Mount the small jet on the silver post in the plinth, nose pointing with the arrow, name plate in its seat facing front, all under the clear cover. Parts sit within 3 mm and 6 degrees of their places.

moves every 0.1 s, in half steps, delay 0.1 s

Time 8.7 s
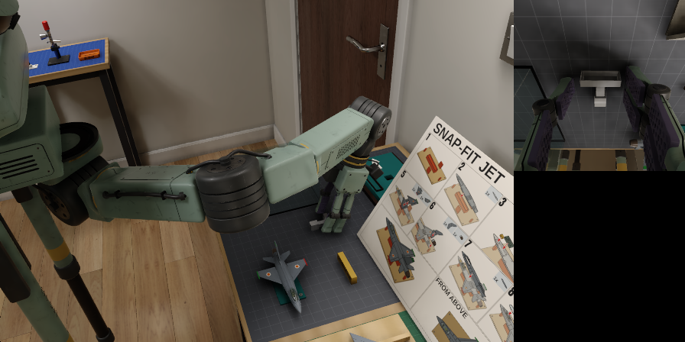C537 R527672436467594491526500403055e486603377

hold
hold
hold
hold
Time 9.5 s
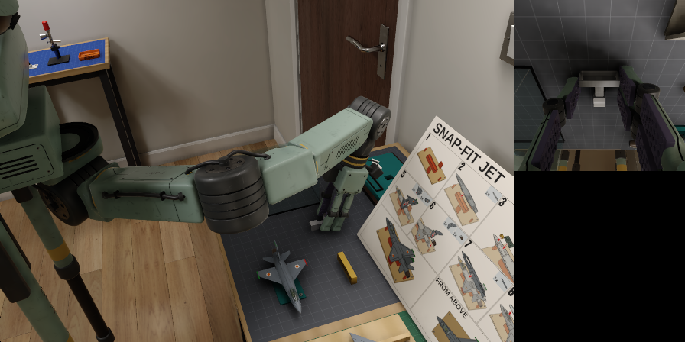C537 R527672435467594491526500403041e485603376

hold
hold
R500478500
R502454501502500496500
R513448506511502476500
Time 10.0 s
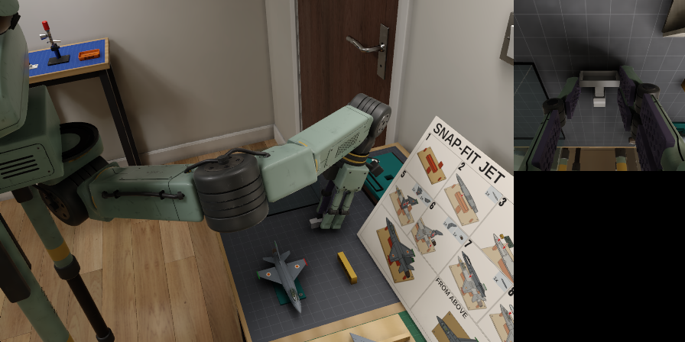C537 R528669436468594492526500403041e485602376

R527458513523502455500
R547458526531502444500
R567456542533502443500
R580460557531502442500
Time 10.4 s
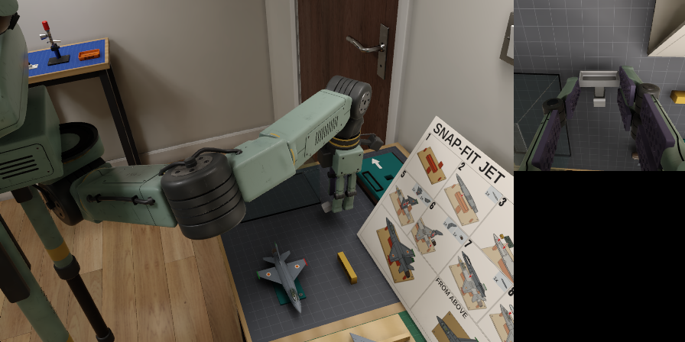C537 R535659440501600508526508404041e477595367

R585466568527502442500
R585476573518502438500e511524501
R584486576511504433500e521528512
R577500576507506433500e527518528
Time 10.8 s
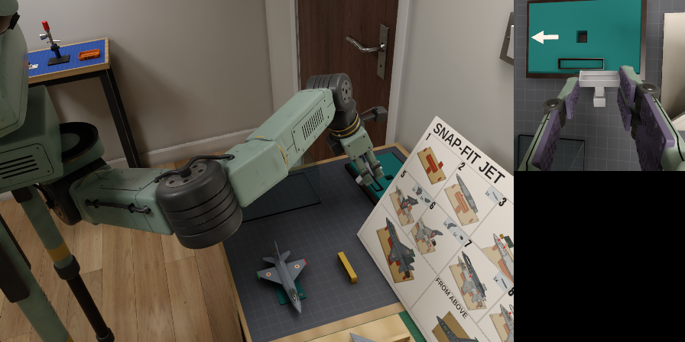C537 R553653454543587523529510405041e476597365

R567514569504506438500
R549526551504504458500
R532530530501502478500
R516522512
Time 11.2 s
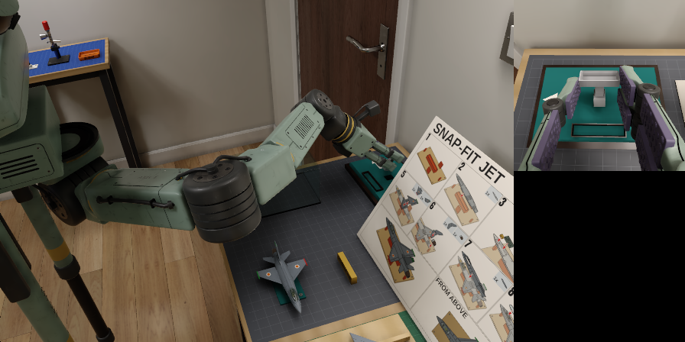C537 R566656466572565523528502404041e482602371

R505510504
hold
hold
R503512499500500500507
R503524497
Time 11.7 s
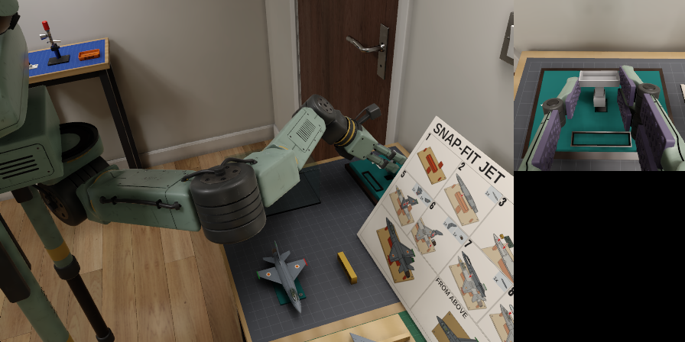C537 R568658467574564522528501404041e484604373

R501526498
R498522499500502500500
R496516498
R495512497
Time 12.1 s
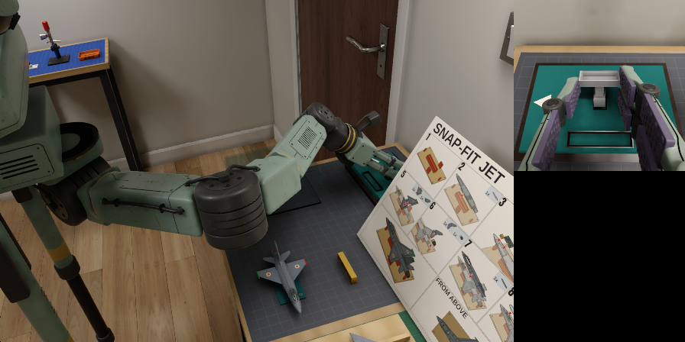C537 R568663467574564522527501404041e485607373

R493508497e497496497
R490508498
R488512497
R488514497
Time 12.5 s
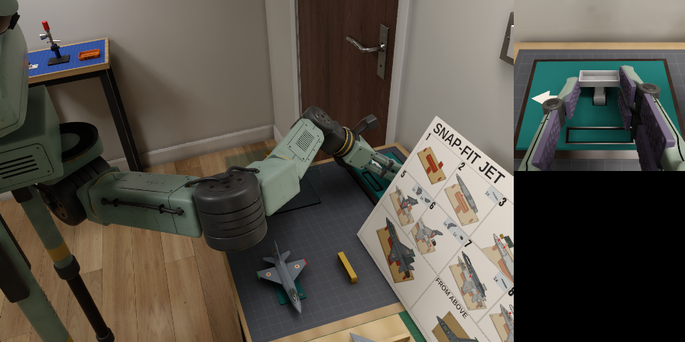C537 R567664466575563522527501404042e484607372

R491514496
R494510499
R496506500
hold
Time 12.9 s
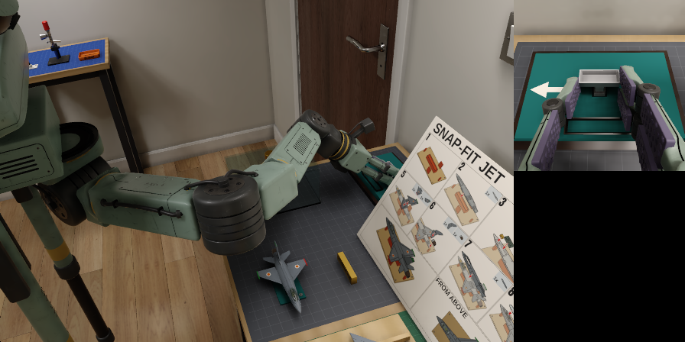C537 R565666466574564522527501404042e484608371

hold
R500500500500500500500
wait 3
R500502500500500500513
hold
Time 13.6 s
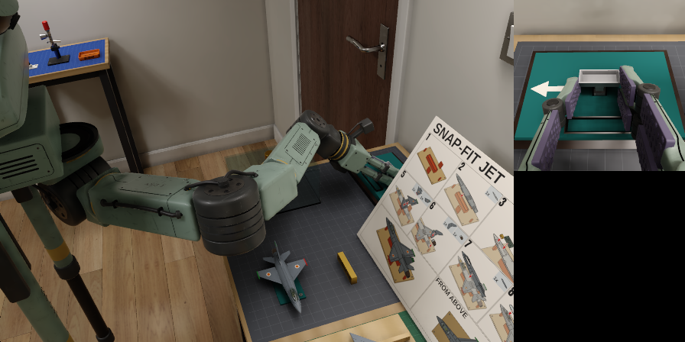C537 R565666466574563522527501404041e484608371

R499504502499500502500
hold
R500500500
hold
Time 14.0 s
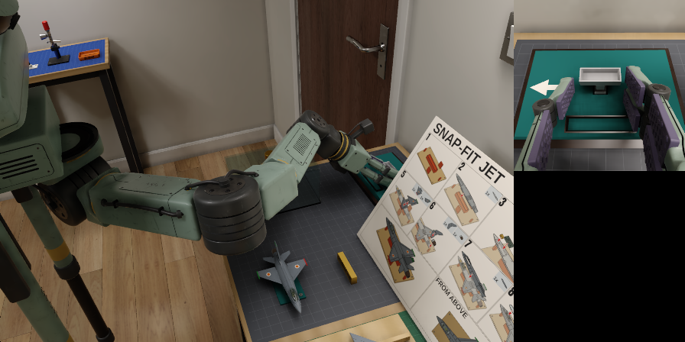C537 R564666466574564521527501404055e484608372

R500490500
R500470500
R490452493498500504539
R470440475497500512500
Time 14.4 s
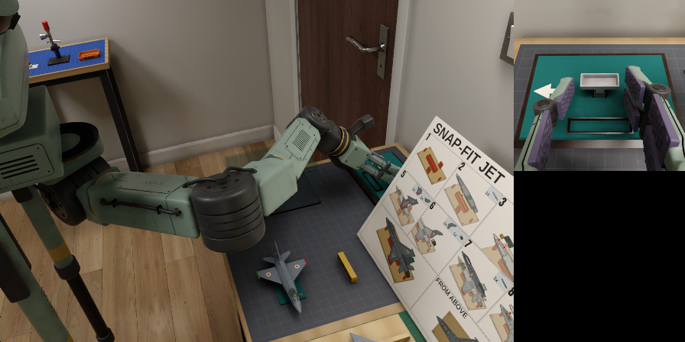C537 R564662466574564521527501404055e484607371

R449440454497500516500
R432452438496500518500e449472443
R425466428495500520500e444490435
R425476419496500518500
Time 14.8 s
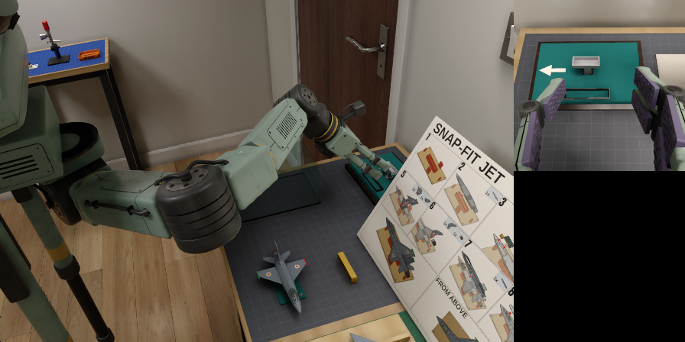C537 R552651455566573519527502404077e475598364

R430480414497500516500
R432486409496500514500
R437490407497500512500
R443496403498500510500
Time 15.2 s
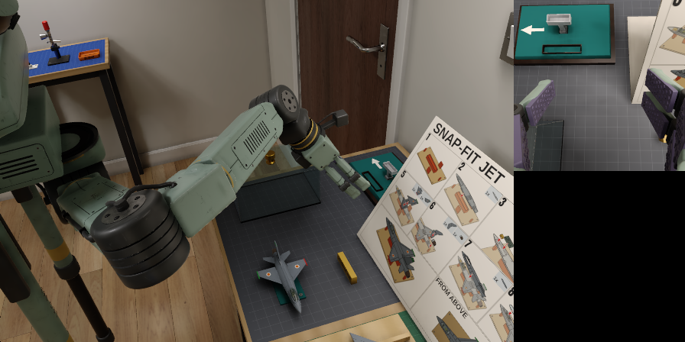C537 R537647437558579518526502404094e459595349

R451502396497502507500
R465510395497502505500
R478522395
R496540403498500499500
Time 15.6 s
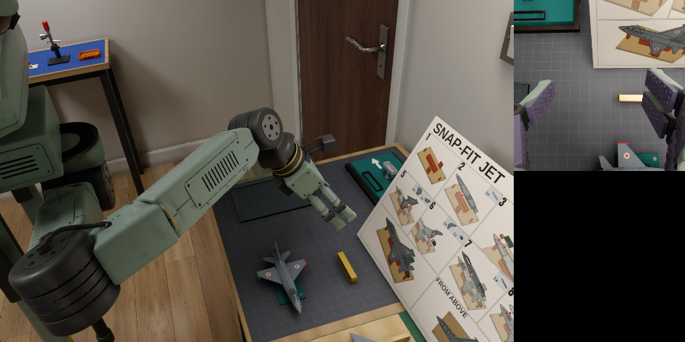C537 R527647415555582516526502403094e439599336

R510552421
R517552455498502499500
R515540483498502499500
R506522496
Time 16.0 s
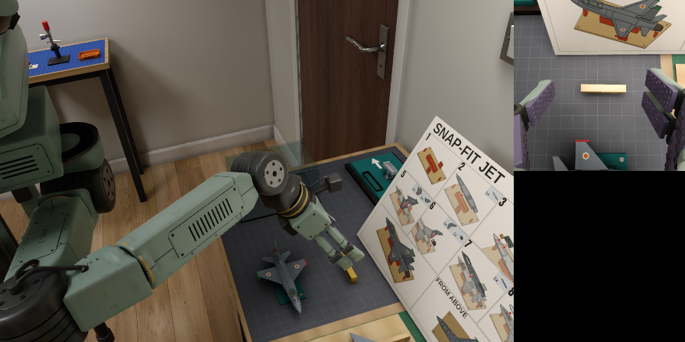C537 R529658401555582515525501403094e429608331

hold
hold
hold
R505518504499500502489
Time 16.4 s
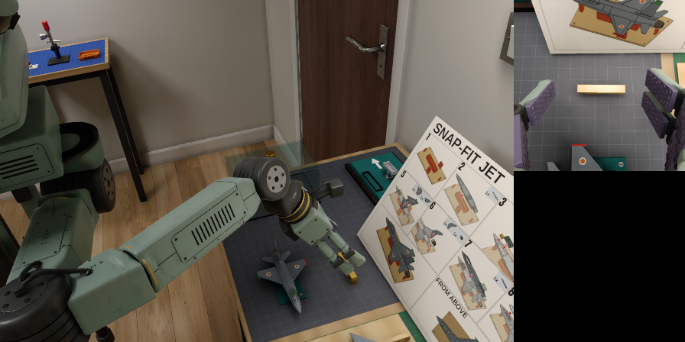C537 R530659401556582515525500403094e429609330

R510538507498500504500
R514544504499500502500
R511538496501500498500
R505532494502500496500
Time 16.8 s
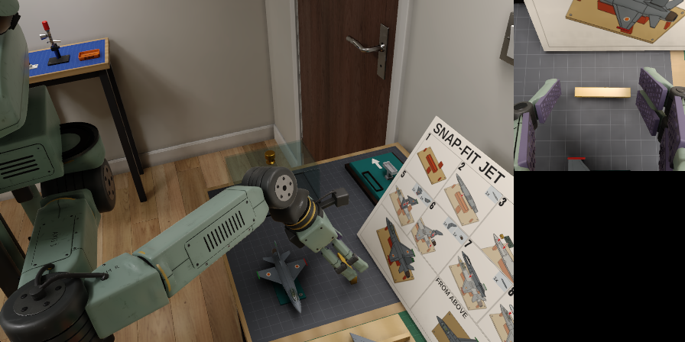C537 R532667402555583514525500403083e432611331

R502524496
R500514500
hold
hold
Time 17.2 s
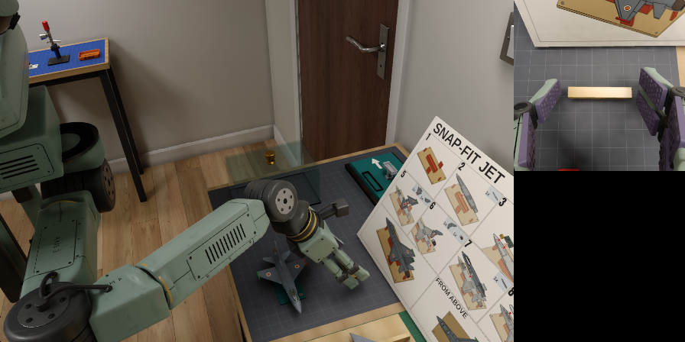C537 R532671401556582515525501403083e432615330

R500500500500500500480
hold
hold
hold
hold
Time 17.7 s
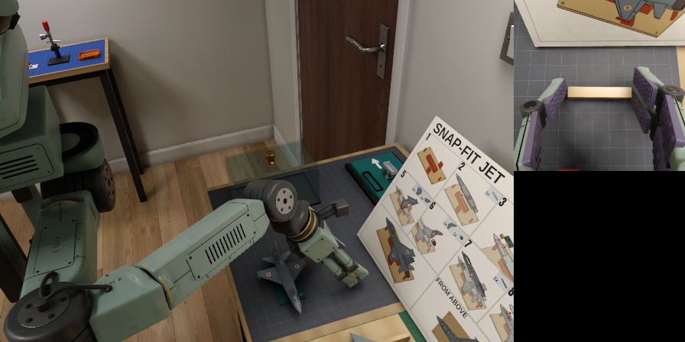C537 R532671401556582515525501403070e432615330

hold
hold
R500500500500500500492
hold
hold
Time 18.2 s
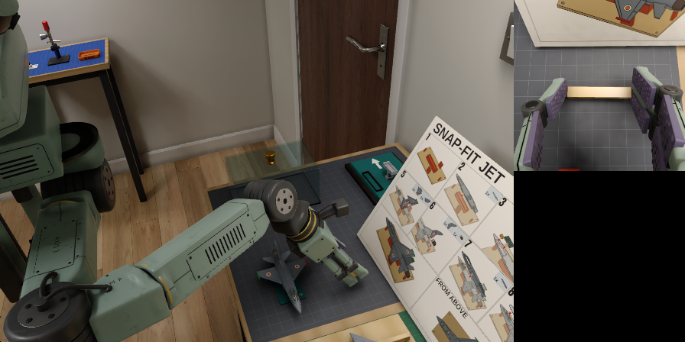C537 R532671401556582515525501403069e432615330

hold
hold
R499478506
R501456518
R503450550498500499500
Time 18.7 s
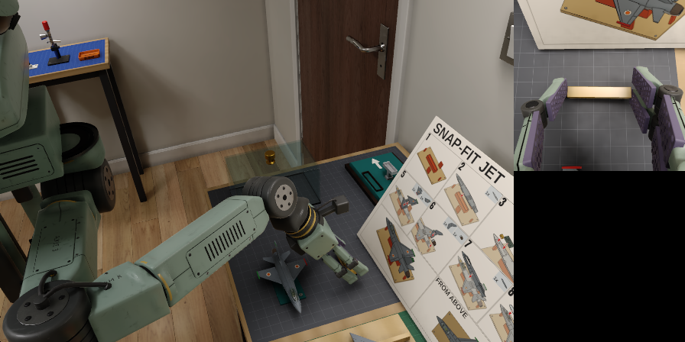C537 R532668402556582515525501403069e432614330

R507456580
R508466596498498499500
R513470601498498499500
R518474599498500499500e587462560
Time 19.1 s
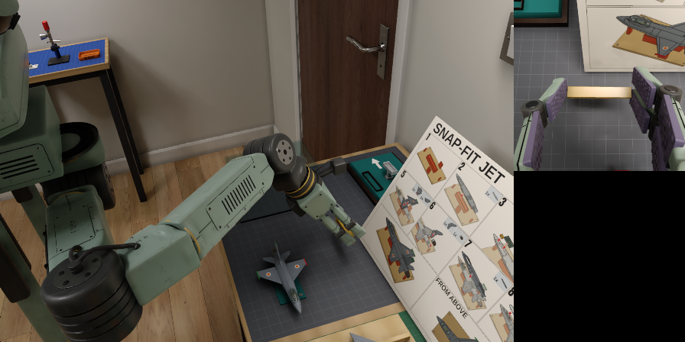C537 R534659419556582514526499403069e444607336

R524474601
R529476599
R536480598501498498500
R544484595
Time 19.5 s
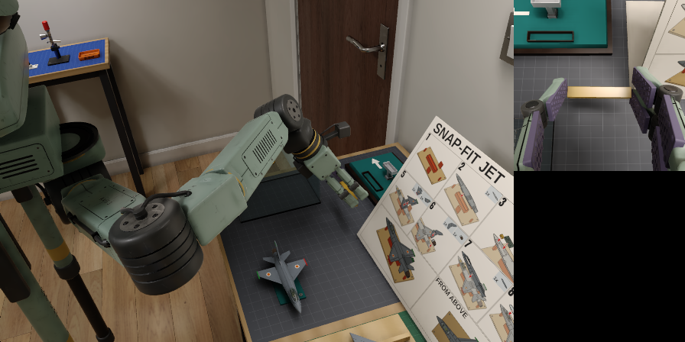C537 R540654441556582513526498403069e463600350

R551492590503498499500
R560506581504498500500
R564520567504498500500
R550532541
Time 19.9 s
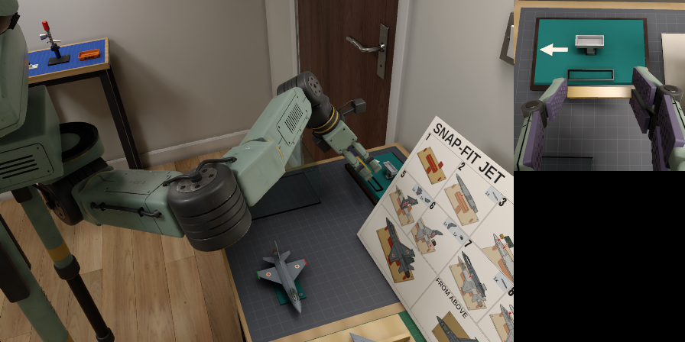C537 R552653460556582515527500404069e478600366

R529534518503498499500
R514524504
hold
hold
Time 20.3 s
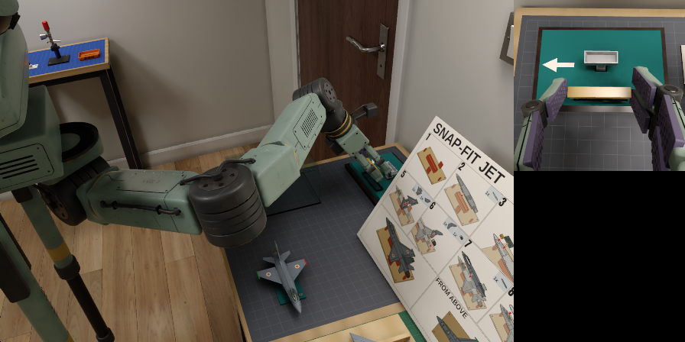C537 R557659464555581517528501404069e484605372

hold
R503514499
R503526499499500502500
R503526499
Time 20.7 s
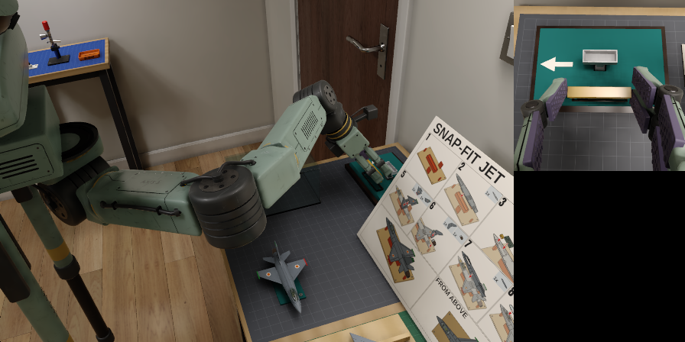C537 R557661464555582517528501404069e484605372

R501520498
R500516500
R500514500
R500508500
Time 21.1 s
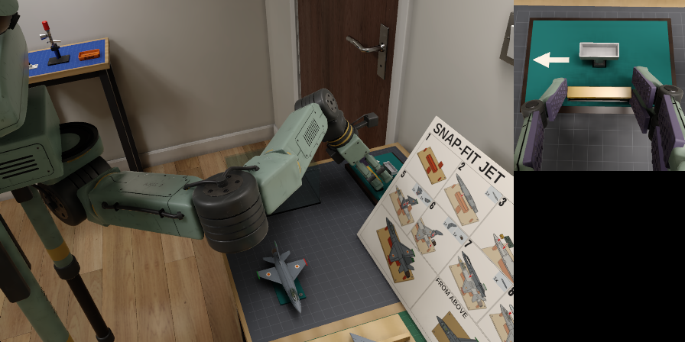C537 R558665464555582517528501404069e484608372

hold
hold
R500502500500500500514
hold
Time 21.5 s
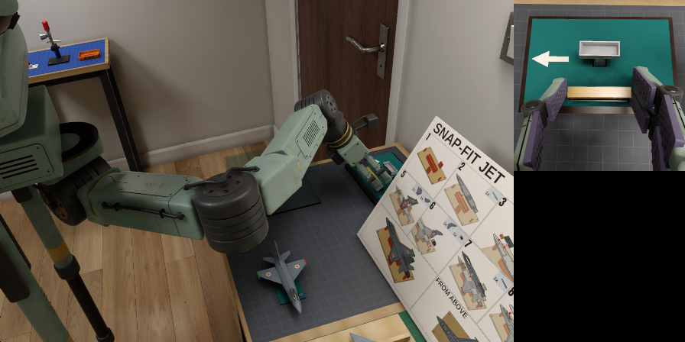C537 R558665464555582517528501404069e485608372

hold
hold
hold
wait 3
R500488500
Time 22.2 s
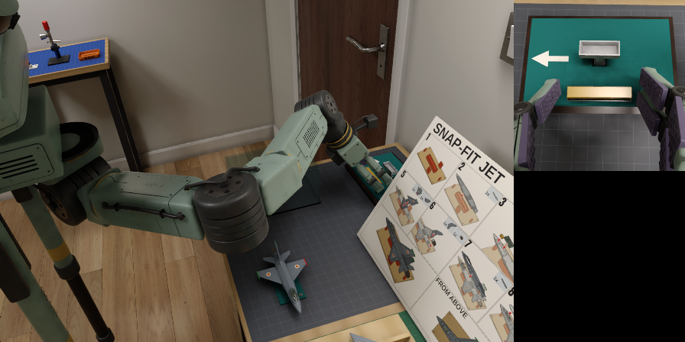C537 R558666464555582517528501404083e485608372

R500466500
R492456485505512504477
R475462464513534510500
R457476440518548513500
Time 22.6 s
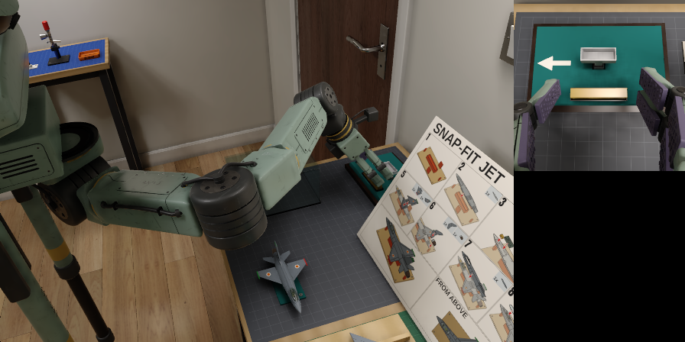C537 R557660462555582516524503403083e483605372

R444486421522552510500
R437496411520548505500
R436502411518544504500
R435504408518540504500
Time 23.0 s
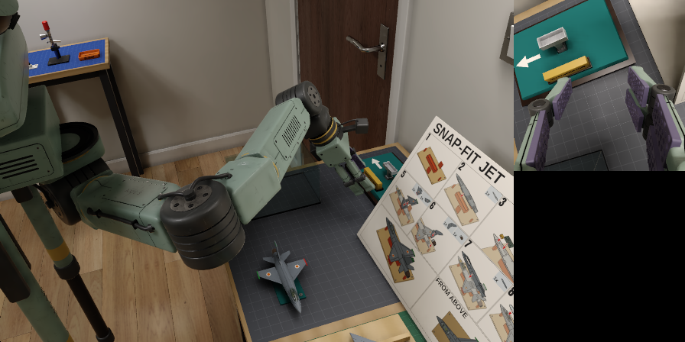C537 R546656447554584509488518402060e474603360

R435504408516538503500
R434504405513536506500e418500435
R436504409511536510500
R437502407509536513500
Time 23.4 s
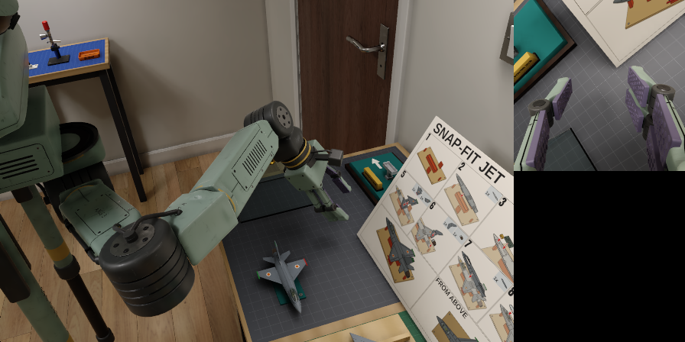C537 R531657427554584504461529413060e457605344

R436502409508538517500
R434500405505542522500
R436498406501546527500
R440498410496548533500
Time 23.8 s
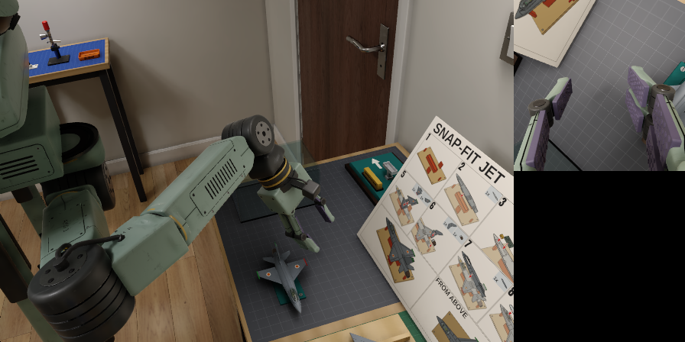C537 R517657407544590495435528430060e440604335

R447498416492552536500
R460504435490546531500
R475512455491536524500
R487512476492522516500
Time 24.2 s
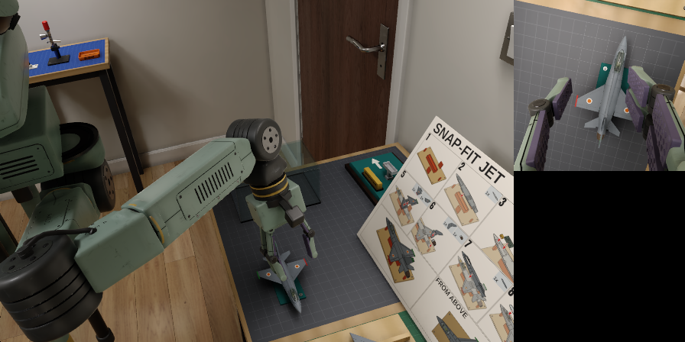C537 R506657390518596480410508457060e434598335

R495506491
R499502497
hold
hold
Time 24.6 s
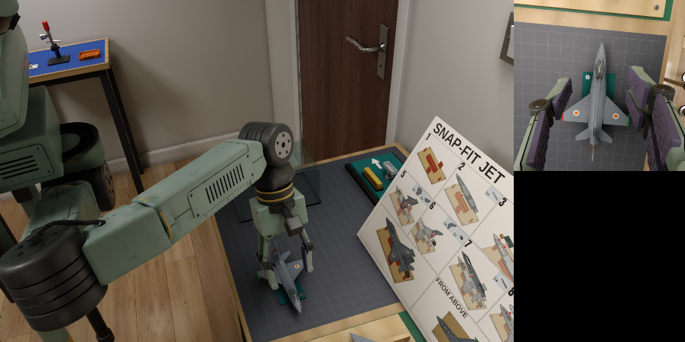C537 R504658387509597476406500466060e436596336

R502520496500500500477
R504538491
R503548493
R502546496
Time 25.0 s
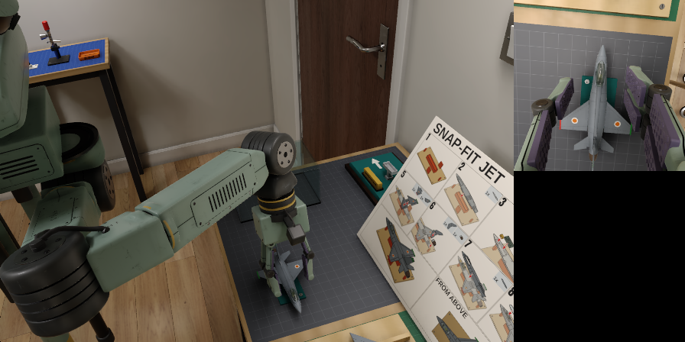C537 R504664386509597476406500466053e437598336

R501536498
R500524500
R499514502
hold
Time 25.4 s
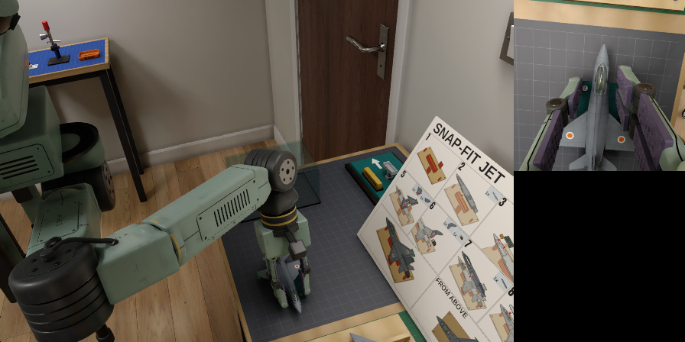C537 R505671386509597476406500466037e438601335

hold
R501498498500502500476
hold
R500500500
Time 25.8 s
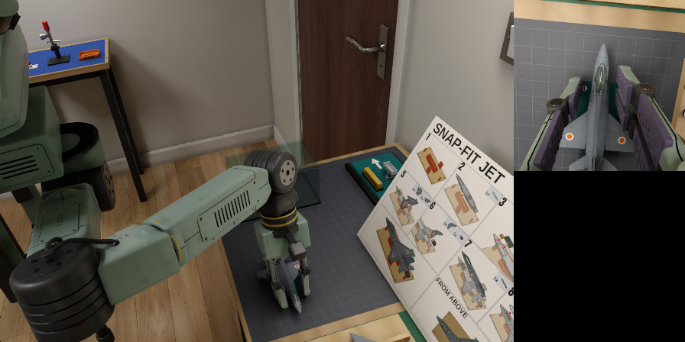C537 R505671385508597476406500467034e438601335

hold
hold
hold
hold
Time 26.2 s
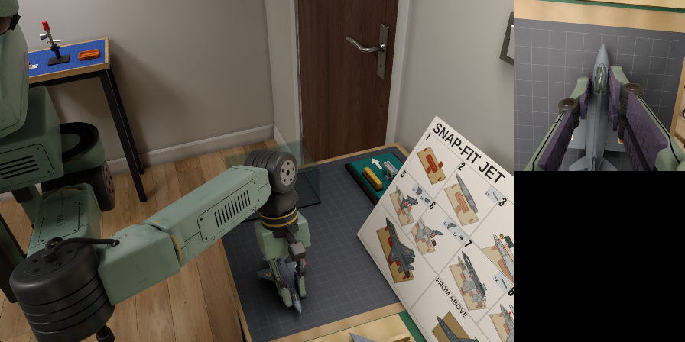C537 R505671386508597476406500467019e438601335

R500500500500500500493
hold
hold
R500500500500500500504
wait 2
R500484500500498500500
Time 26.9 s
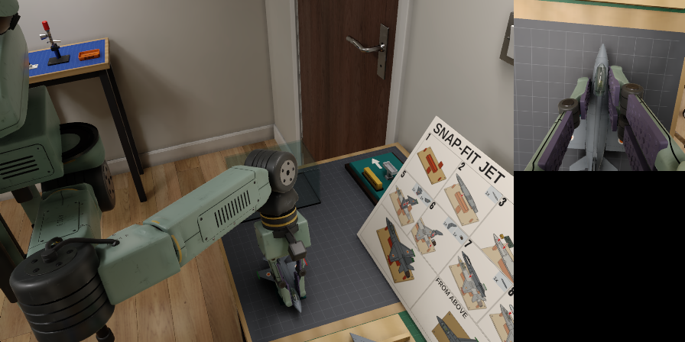C537 R505671386508597476406500467019e438601335

R501468503500494500500
R508464512502476501500
R515470525503454503500
R521476536504440502500
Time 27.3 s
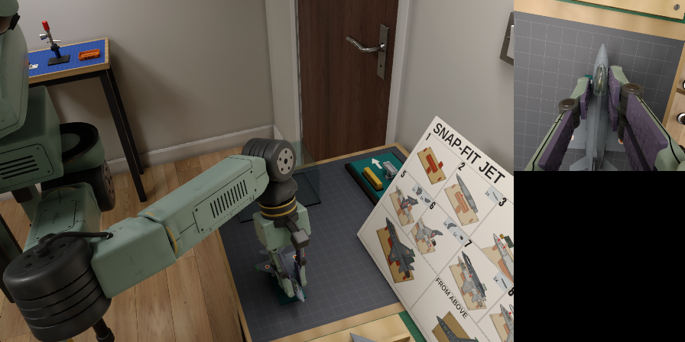C537 R506665387511597478411500455019e437599335

R527480546503432499500
R532484555501432494500
R536484561498432490500
R542484570497430488500
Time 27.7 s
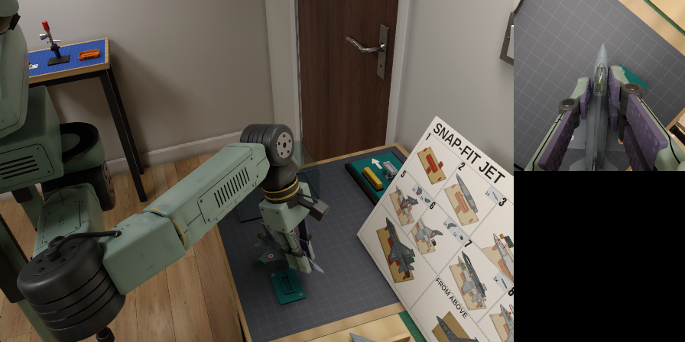C537 R512661398522597487443501418019e440601336

R547486575496432485500
R552486579492432485500
R552486582489434486500
R560486590488432488500
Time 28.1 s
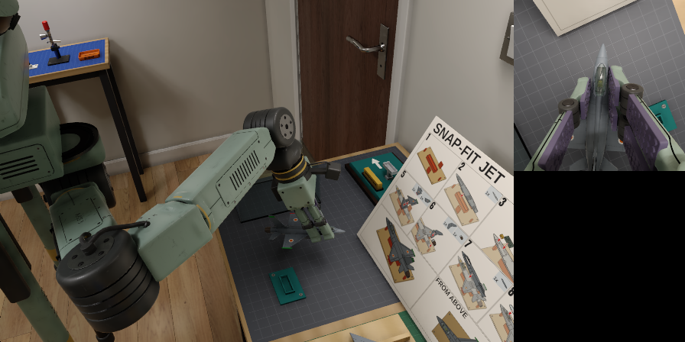C537 R522657414536593496491499400019e449603340

R563488593487432490500
R562488590485436493500
R561486592484436497500
R562488590483434503500
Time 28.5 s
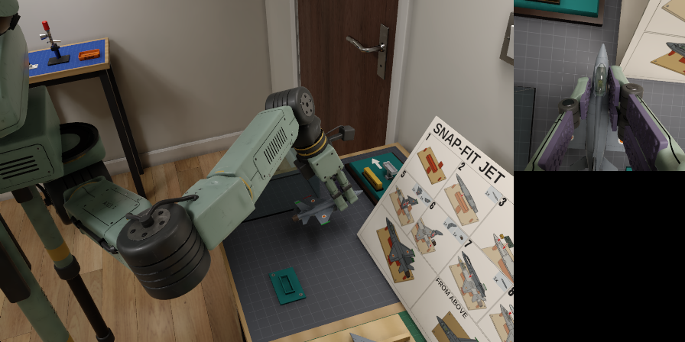C537 R536655434540591506540488409019e465603350

R561490588485434508500
R561490583488434512500
R558490580489432515500
R556492574491432515500
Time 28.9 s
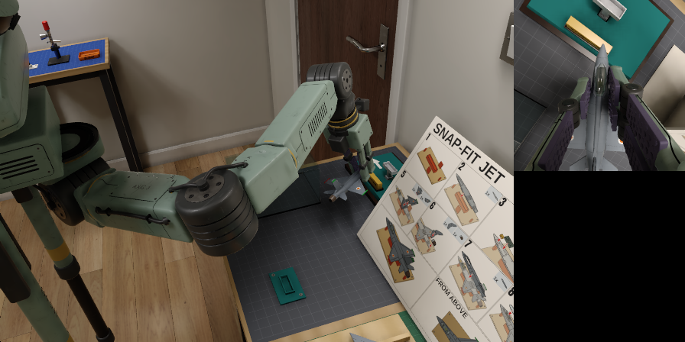C537 R549652453528595513580485441019e480604367

R550494567495434515500
R546496563498434514500
R541496554500434513500
R535500547504434511500
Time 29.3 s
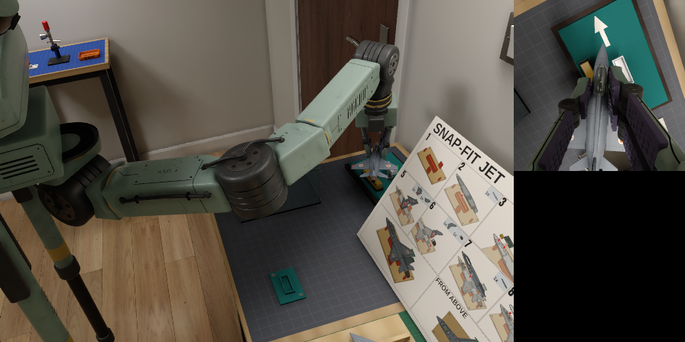C537 R560651467507598519599495488019e492607389

R528506539507436508500
R520510527507450503500
R513512519505466503500
R507508510504482502500
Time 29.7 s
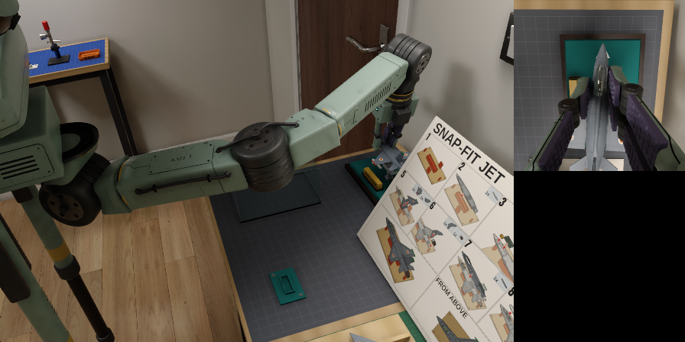C537 R566653475493597524596500529019e497611409

hold
hold
hold
R501510498503500499500
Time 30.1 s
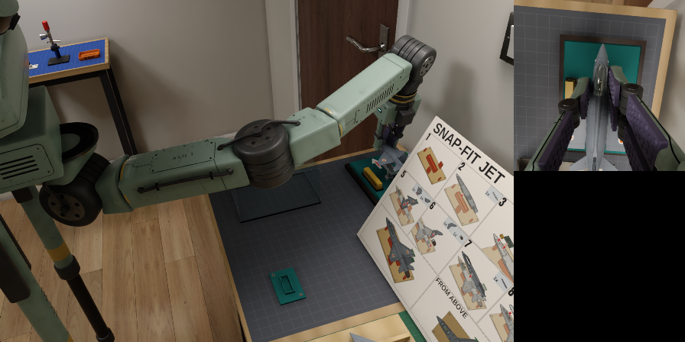C537 R566653476491596525594500534019e497612413

R501520498504500500500
R502520496505500503500
R500516500504500502500
R500514500
